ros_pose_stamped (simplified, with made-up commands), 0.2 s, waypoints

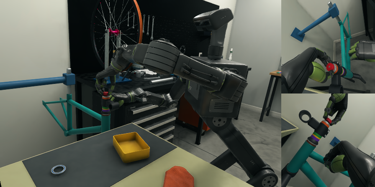R 526 -93 18, 63 36 -69, 61 33 72, 0, tips 14 42 123, 21 51 126, 4 50 125, -12 51 122, -28 53 109. L 525 -3 145, 1 1 -100, -92 39 0, 19, tips 15 -30 124, 24 -65 126, 6 -63 125, -10 -41 57, -22 -41 52. Base. Camera 414 896 414, -6 -96 -28, -100 4 6
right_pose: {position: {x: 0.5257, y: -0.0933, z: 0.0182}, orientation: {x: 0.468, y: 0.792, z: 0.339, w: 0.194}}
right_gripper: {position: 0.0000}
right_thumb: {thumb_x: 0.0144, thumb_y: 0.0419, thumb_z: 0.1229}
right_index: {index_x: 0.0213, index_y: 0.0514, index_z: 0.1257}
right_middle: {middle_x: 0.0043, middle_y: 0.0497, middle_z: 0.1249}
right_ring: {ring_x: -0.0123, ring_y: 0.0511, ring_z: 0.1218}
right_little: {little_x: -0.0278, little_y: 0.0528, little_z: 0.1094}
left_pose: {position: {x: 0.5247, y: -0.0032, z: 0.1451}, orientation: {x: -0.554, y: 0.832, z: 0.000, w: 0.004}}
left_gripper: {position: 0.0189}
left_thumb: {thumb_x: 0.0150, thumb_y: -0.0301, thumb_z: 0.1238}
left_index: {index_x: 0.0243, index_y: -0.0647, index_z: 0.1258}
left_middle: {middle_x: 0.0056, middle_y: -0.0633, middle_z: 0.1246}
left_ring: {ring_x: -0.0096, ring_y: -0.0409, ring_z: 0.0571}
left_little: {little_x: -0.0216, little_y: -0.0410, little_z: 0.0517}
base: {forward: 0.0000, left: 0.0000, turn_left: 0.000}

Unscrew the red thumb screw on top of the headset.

right_pose: {position: {x: 0.5261, y: -0.0934, z: 0.0176}, orientation: {x: 0.469, y: 0.792, z: 0.339, w: 0.194}}
right_thumb: {thumb_x: 0.0153, thumb_y: 0.0437, thumb_z: 0.1229}
right_index: {index_x: 0.0209, index_y: 0.0485, index_z: 0.1247}
right_middle: {middle_x: 0.0044, middle_y: 0.0494, middle_z: 0.1247}
right_ring: {ring_x: -0.0123, ring_y: 0.0512, ring_z: 0.1218}
right_little: {little_x: -0.0276, little_y: 0.0535, little_z: 0.1094}
left_pose: {position: {x: 0.5261, y: -0.0047, z: 0.1449}, orientation: {x: -0.862, y: 0.507, z: -0.002, w: 0.002}}
left_gripper: {position: 0.0047}
left_thumb: {thumb_x: 0.0192, thumb_y: -0.0507, thumb_z: 0.1165}
left_index: {index_x: 0.0222, index_y: -0.0521, index_z: 0.1218}
left_middle: {middle_x: 0.0056, middle_y: -0.0566, middle_z: 0.1215}
left_ring: {ring_x: -0.0096, ring_y: -0.0418, ring_z: 0.0560}
left_little: {little_x: -0.0211, little_y: -0.0408, little_z: 0.0522}
base: {forward: 0.0000, left: -0.0001, turn_left: 0.000}
